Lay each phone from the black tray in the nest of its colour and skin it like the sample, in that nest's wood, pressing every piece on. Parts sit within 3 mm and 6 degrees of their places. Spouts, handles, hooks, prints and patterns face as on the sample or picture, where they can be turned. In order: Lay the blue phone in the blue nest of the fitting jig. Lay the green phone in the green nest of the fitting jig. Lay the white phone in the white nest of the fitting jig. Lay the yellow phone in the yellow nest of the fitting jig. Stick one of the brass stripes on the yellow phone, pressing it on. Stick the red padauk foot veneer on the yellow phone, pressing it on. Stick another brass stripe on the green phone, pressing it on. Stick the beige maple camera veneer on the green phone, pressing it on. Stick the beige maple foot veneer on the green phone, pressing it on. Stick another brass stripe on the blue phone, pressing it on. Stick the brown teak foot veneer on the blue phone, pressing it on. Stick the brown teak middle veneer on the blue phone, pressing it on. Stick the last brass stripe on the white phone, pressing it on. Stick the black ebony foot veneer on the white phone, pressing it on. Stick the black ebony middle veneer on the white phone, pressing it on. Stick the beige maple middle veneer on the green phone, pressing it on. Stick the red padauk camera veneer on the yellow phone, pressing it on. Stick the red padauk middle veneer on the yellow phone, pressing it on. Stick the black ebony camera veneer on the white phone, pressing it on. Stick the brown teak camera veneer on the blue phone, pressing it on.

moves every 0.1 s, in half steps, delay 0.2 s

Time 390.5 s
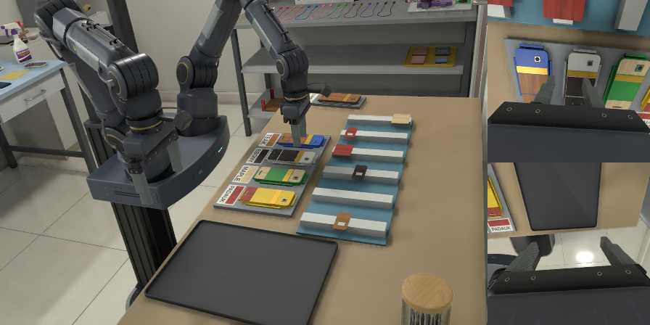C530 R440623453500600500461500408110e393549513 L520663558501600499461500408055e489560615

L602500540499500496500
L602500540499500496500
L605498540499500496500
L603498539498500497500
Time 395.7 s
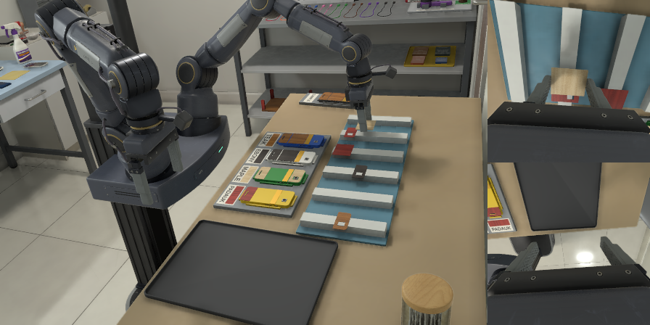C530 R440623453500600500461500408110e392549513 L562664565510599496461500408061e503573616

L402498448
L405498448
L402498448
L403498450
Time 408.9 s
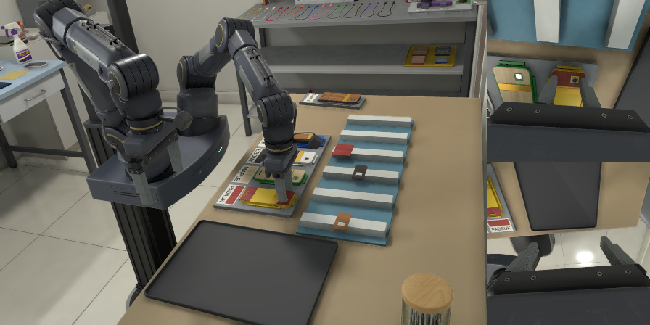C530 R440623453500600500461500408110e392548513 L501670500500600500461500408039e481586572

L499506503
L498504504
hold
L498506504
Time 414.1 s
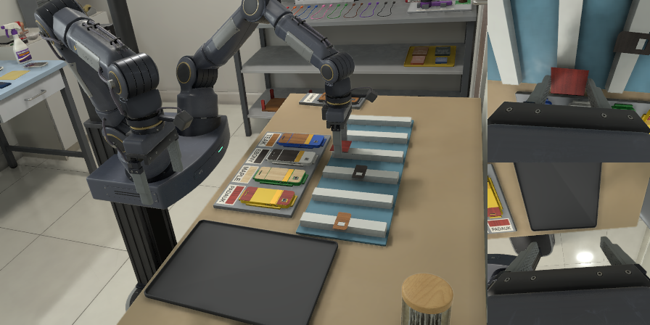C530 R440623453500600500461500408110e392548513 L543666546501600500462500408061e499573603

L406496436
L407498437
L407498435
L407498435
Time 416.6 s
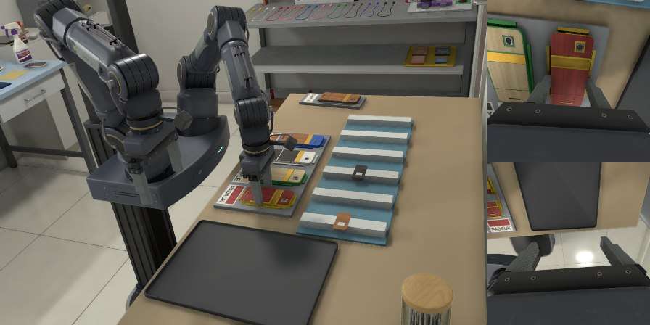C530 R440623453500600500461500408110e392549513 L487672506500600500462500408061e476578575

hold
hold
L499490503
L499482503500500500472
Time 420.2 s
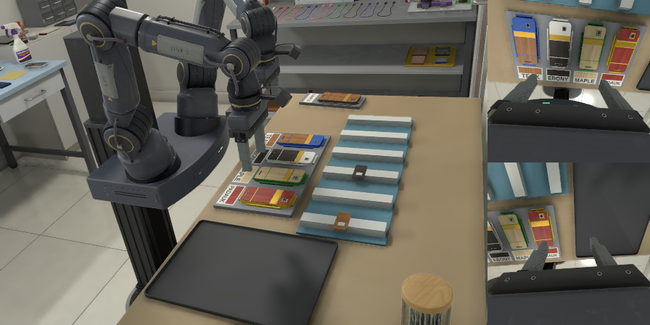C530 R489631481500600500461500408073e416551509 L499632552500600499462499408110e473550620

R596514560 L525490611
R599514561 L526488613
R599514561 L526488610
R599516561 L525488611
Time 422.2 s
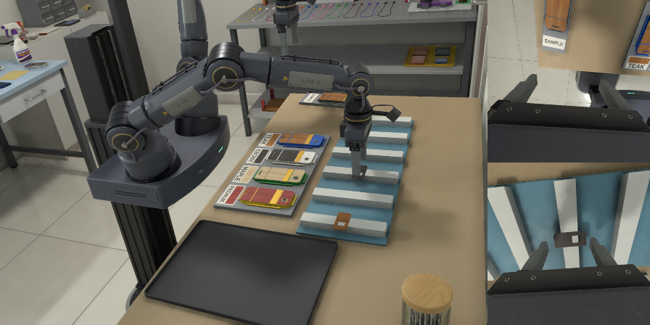C530 R552667519500600500461500408073e475590523 L523623649500600499462500408110e447549664

hold
hold
R495498496 L495498496
hold
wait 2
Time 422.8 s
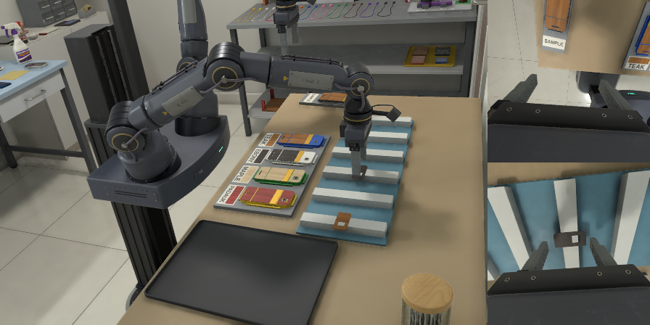C530 R551667518500600500461500408073e475589523 L522623649500600500462500408110e446549664

R499510498
R501520497
R501522497
R499516498
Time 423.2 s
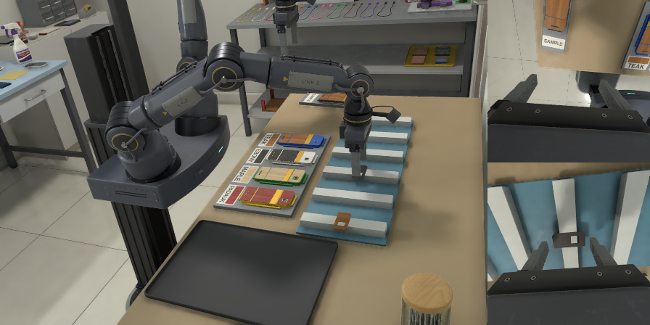C530 R551668518500600500461500408073e475590523 L522623649500600500462500408110e446549664

R497510499
R497506499
hold
R497500499500500500485
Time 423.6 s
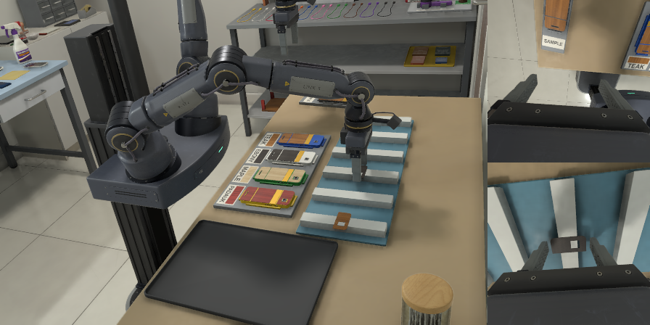C530 R552672518500600500461500408073e476592523 L522623649500600500462500408110e446549664

hold
hold
hold
hold
hold
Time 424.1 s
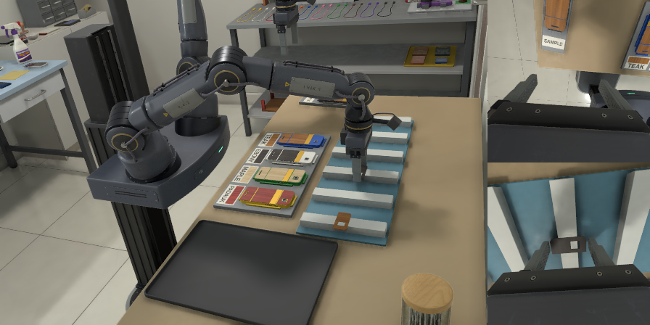C530 R552672518500600500461500408062e476592523 L522623649500600500462500408110e446549664

R497496499499500498495
R497490499
R497480502
R490470509
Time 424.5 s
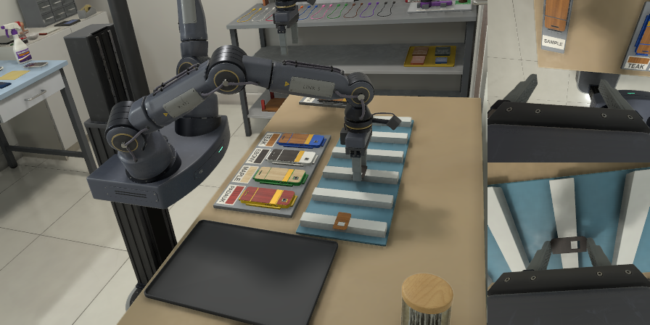C530 R551671518500600499461500408061e476591523 L522623648500600500462500408110e446549664

R477466520
R455472540
R437480557
R425488568501500502500
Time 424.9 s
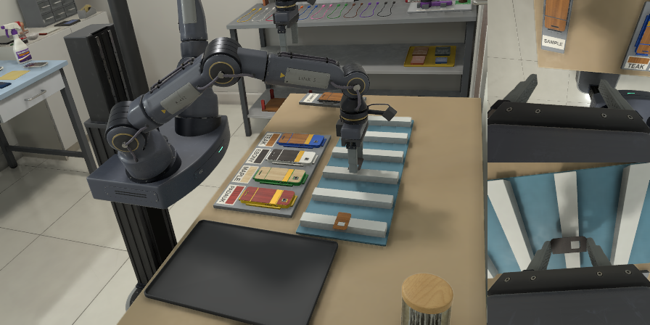C530 R549666521501600499461500408061e474587524 L522623648500600500462500408110e446549664

R423496569
R424502570
R426504569
R435510558
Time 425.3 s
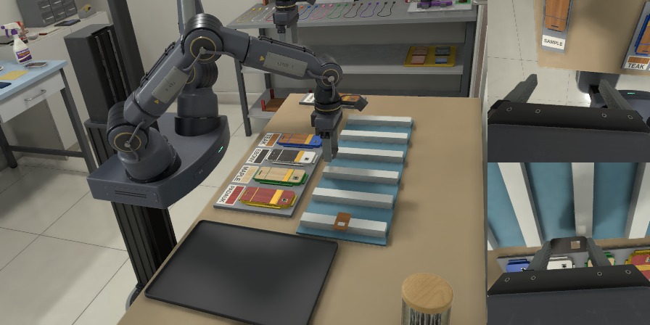C530 R532665537500600500461500408061e462570529 L522623649500600500462500408110e446549664

R448518547
R469522528
R485518513
R494510502
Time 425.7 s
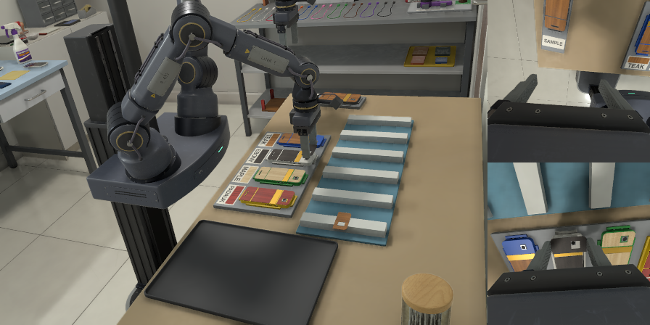C530 R522667547500600500461499408061e458565532 L522623649500600500462500408110e447549664

hold
hold
hold
R499506498
R499512498
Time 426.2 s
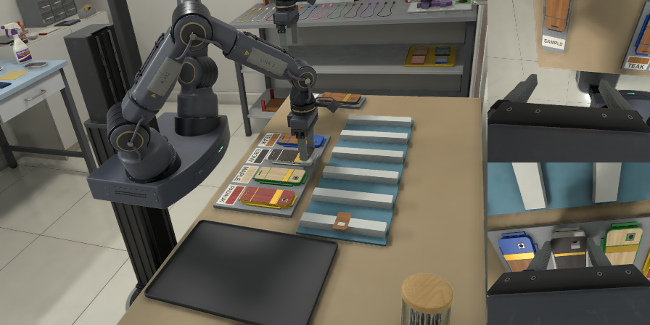C530 R521669548500600500461500408061e458566533 L522623649500600500462500408110e447549664

R499512498
R497508499
R497506499
R497502499500500500510
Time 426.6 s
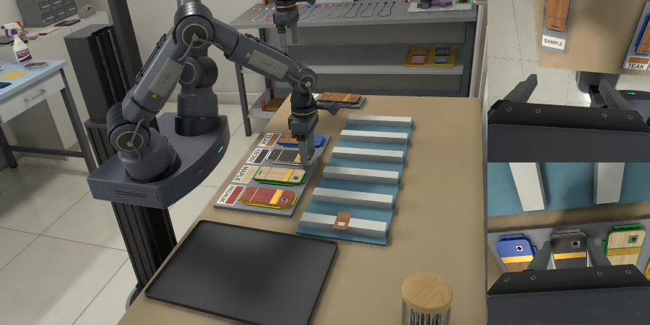C530 R521672548500600500461500408061e459566533 L522623649500600500462500408110e446549664

R497500499502500499506
hold
hold
hold
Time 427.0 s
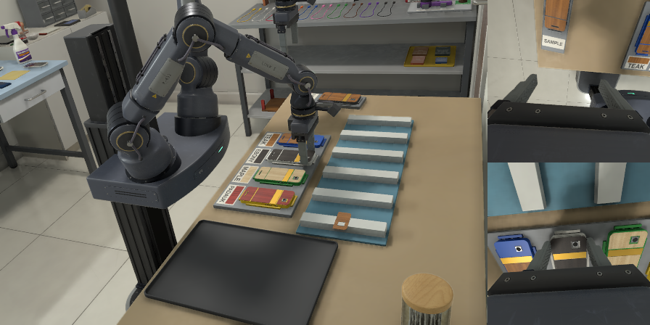C530 R521672548500600500461500408065e460567533 L522623649500600500462500408110e446549664

hold
R499496498
R499490498
R497484499
R497486499
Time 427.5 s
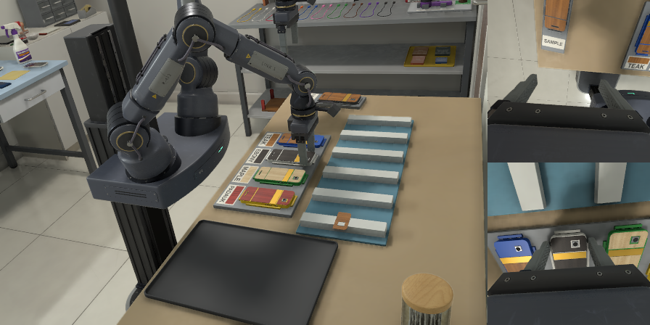C530 R521672547500600500461500408067e459566533 L522623649500600500462500408110e446549664

hold
hold
R497500499499500498472
hold
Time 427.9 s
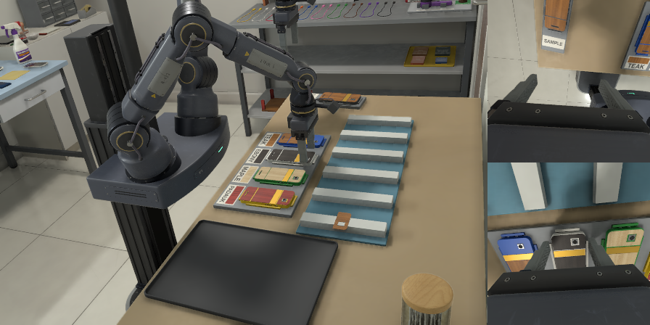C530 R521670547500600500461500408067e459566533 L522623649500600500462500408110e446549664

R497498499500500500500
hold
hold
hold
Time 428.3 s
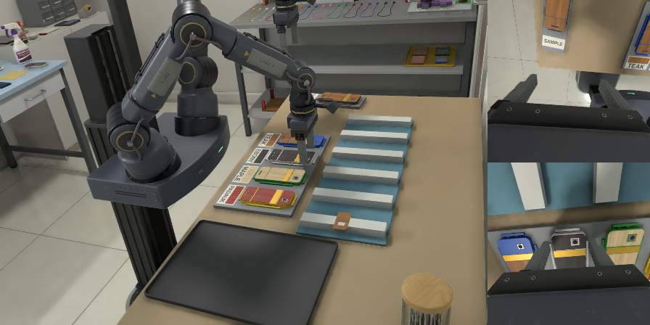C530 R521670548500600500461500408067e458566533 L522623649500600500462500408110e446549664

hold
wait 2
R497506499
R497510499
R499510498
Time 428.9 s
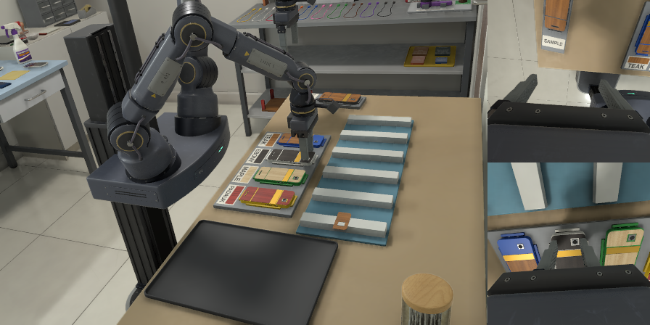C530 R521670548500600500461500408039e459566533 L522623649500600500462500408110e446549664

R499506498
hold
R497504499
R497506499
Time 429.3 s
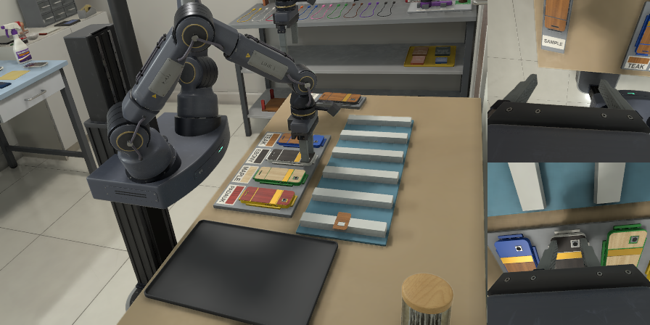C530 R521672547500600500461500408039e459566533 L522623649500600500462500408110e446549664

R497508499
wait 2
R497496499
R498482497
R500464486
R501454466500500500534
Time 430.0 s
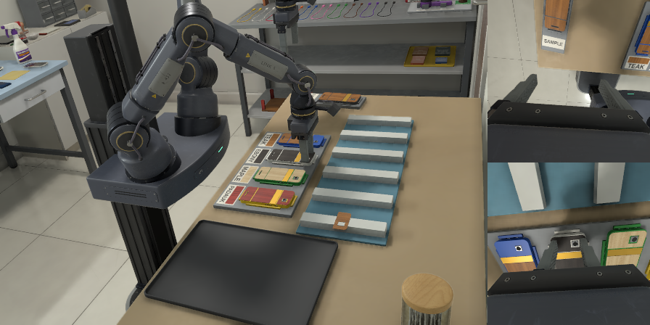C530 R521672547500600500461500408039e459566533 L522623648500600500462500408110e447549664

R506462433
R510476408
R510488394
R510496394
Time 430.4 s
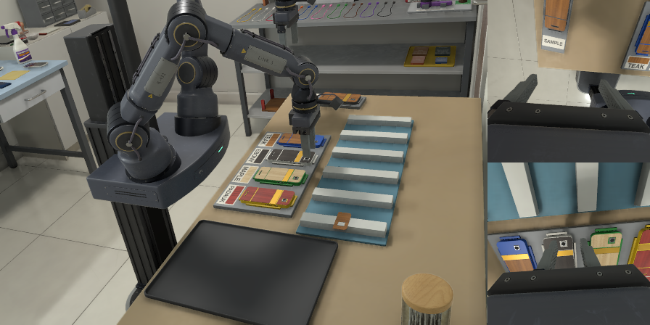C530 R522664538500600500461500408045e456564529 L522623649500600499462500408110e446549664

R510498394
R512498396
R510500394
R510500394
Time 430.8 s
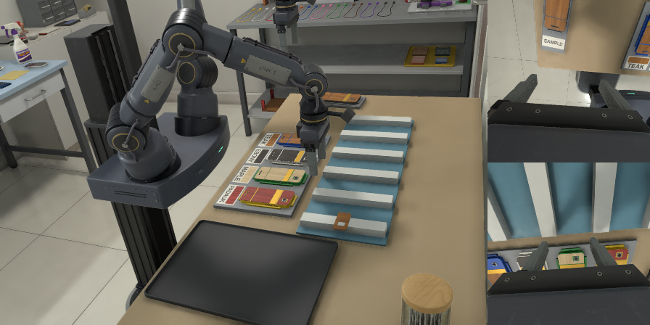C530 R525663513500600500461500408073e456568517 L522623648500600500462500408110e446549664

R510500394
R510498394
R512500396
R510502401
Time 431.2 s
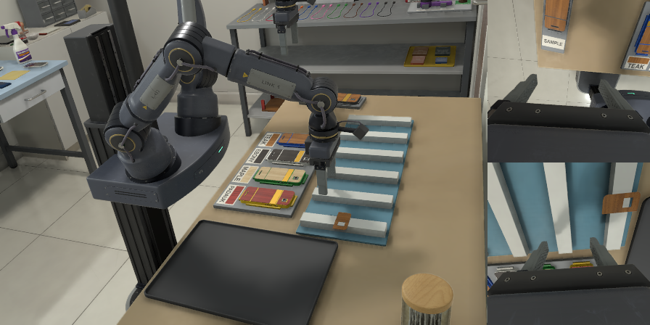C530 R528663490500600500461500408073e458574508 L522623648500600500462500408110e446549664

R508506412
R506510426
R504512456
R502514477
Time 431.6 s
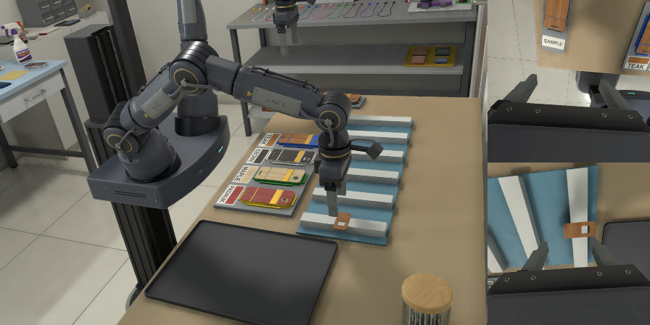C530 R530665472500600501461501408073e461583500 L522623648500600500462500408110e446549664

hold
R499502498
R498498501
hold
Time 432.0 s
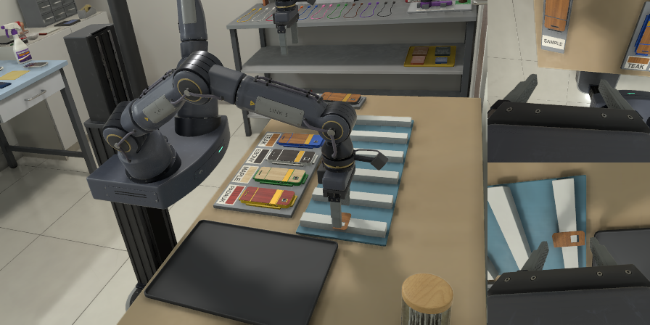C530 R530667469500600500461500408073e461585499 L522623648500600500462500408110e446549664

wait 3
R498498501
hold
hold
R500510500
R502520499
R502522499
R500518500
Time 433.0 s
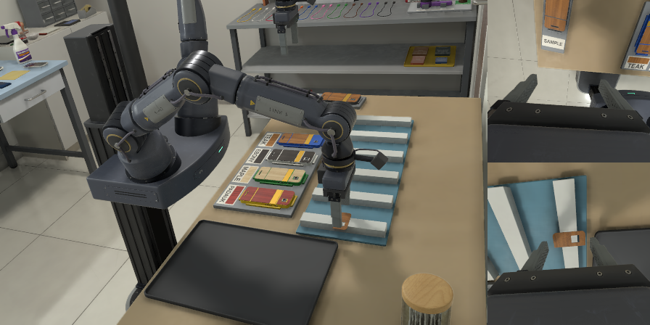C530 R531667469500600500461500408073e462586499 L522623648500600500462500408110e446549664

R498510501
R497506499
hold
hold
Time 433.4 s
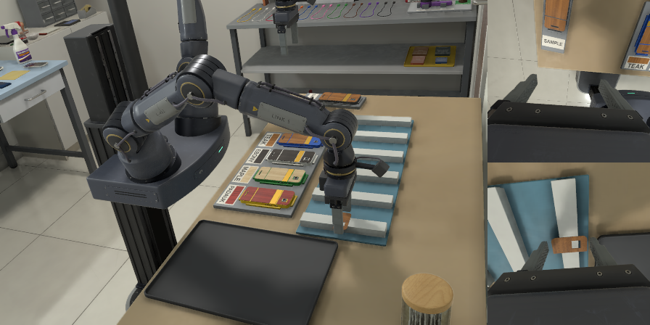C530 R531672469500600500461500408073e463588498 L522623648500600500462500408110e446549664

R498498501499500498484
hold
R498498501500500500500
hold
